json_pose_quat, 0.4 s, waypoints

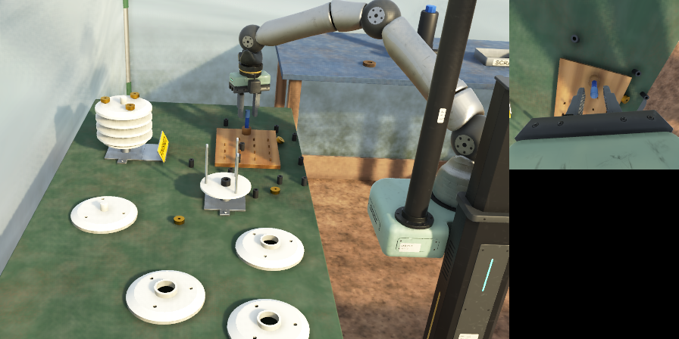R 414 529 81, 0 0 -100, 34 -94 0, 34. Base. Camera -1235 608 774, 88 -6 -47, -3 -100 6
{"arm": {"position": [0.414, 0.529, 0.081], "rotation": [0.002, -0.985, -0.174, 0.001], "gripper": 0.034}, "base": [0.000, 0.000, 0.000]}

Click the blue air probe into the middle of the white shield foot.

{"arm": {"gripper": 0.000}}
